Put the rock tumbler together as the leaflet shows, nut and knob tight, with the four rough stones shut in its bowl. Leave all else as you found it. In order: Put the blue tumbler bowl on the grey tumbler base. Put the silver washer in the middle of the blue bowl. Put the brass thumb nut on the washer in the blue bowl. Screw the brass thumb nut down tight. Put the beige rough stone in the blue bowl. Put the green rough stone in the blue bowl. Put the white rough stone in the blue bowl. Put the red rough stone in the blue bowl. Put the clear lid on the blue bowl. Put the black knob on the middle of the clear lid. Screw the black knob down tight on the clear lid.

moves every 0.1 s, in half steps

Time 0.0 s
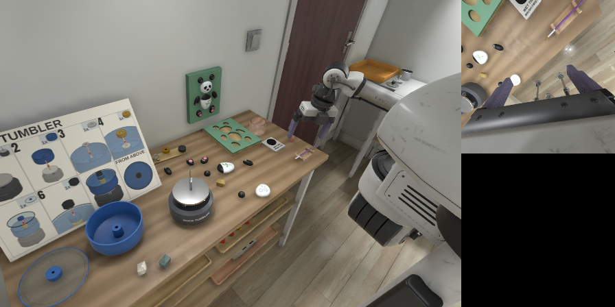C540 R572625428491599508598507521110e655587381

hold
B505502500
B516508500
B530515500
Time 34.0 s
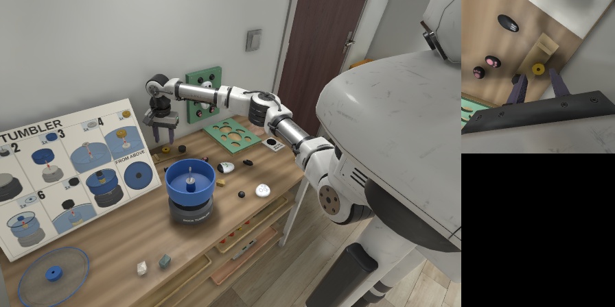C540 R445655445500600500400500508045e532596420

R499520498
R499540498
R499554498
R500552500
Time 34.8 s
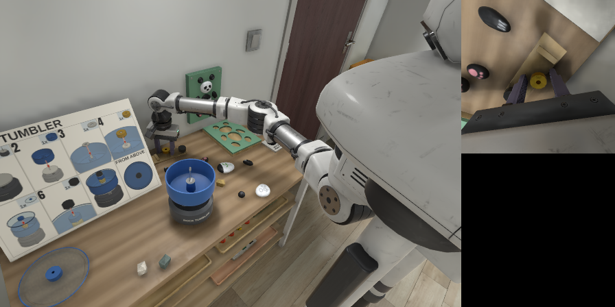C540 R444669445500600500400500508045e531603419

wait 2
R500500500500500500460
R500498500500500500460
R500498500500500500460
R500498500500500500462
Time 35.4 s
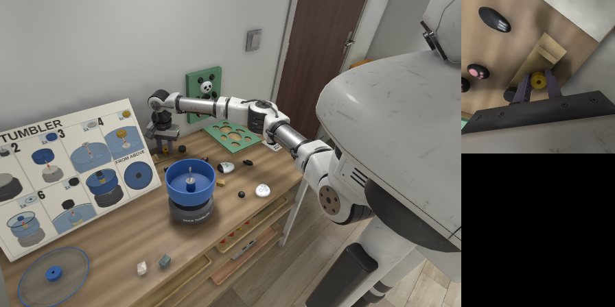C540 R444669445500600500400500508028e531603419

hold
hold
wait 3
R502472499500496500500
R505446491500486500500
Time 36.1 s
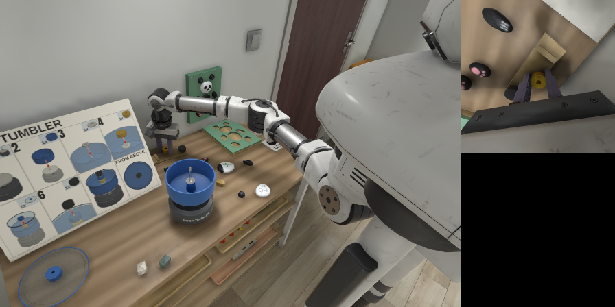C540 R445665445500600500400500507028e531602420

R517422470500464500500
R530418445500442500500
R539418427500430500500
R544424418497426499500
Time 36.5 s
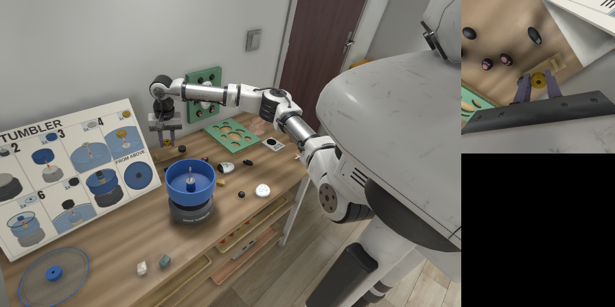C540 R450651436499600501403500474028e540594423

R547430415499426498500
R547432415499426498500e544478511
R548436412499426498500e541478508
R548438412497426499500
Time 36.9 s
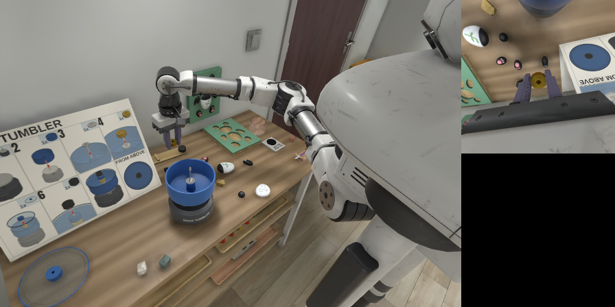C540 R459638419499600501429500430028e550588425

R549440410499426498500
R548442408499426498500
R550444407499426498500
R549448405497426499500
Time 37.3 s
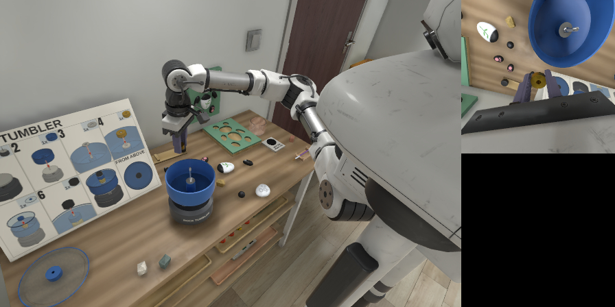C540 R470625399500600501478501402028e555583426

R553456404497426499500e517460494
R551466404499428498500e515462495
R541490422500440500500e507482497
R528512446497454499500
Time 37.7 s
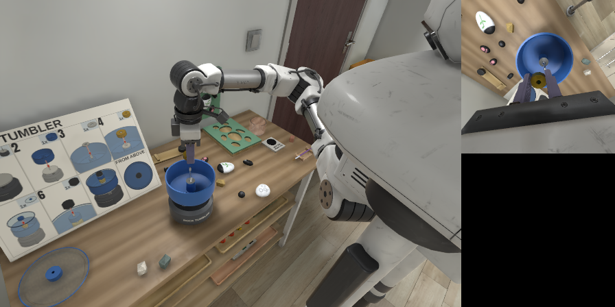C540 R480620382500600501523501403028e558577425

R514516474497474499500
hold
hold
hold
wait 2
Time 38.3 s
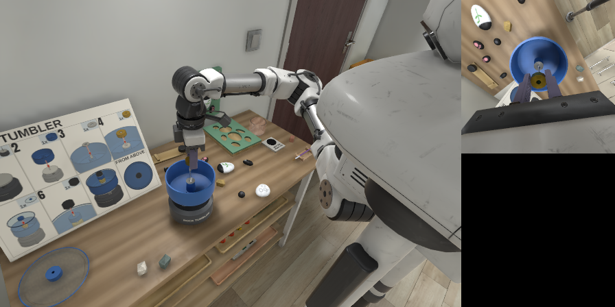C540 R481622380500600500530500405028e558579425

hold
R497504499
R497510499
R497518499
R500524500
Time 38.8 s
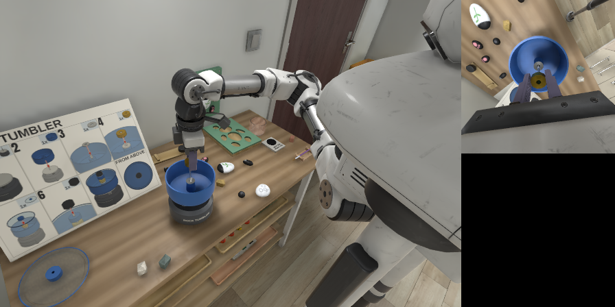C540 R480623380500600500530500405028e558580425

R500526500
R500524500
R500514500
hold
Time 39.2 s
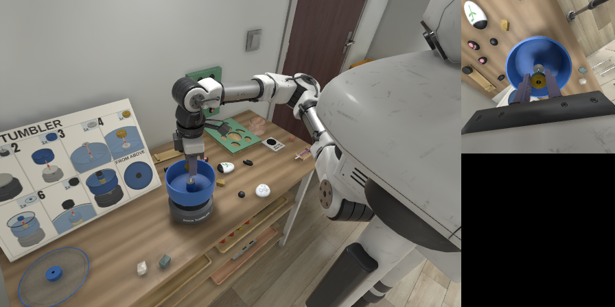C540 R480628380500600500530500405028e558582426

hold
R500510500
R500524500
R500534500
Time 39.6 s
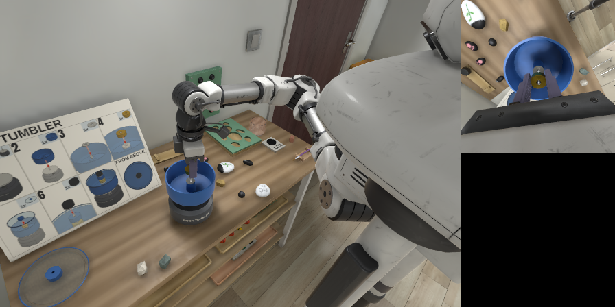C540 R480631380500600500530500405028e558583426

R500534500
R500534500
R500530500
R500520500
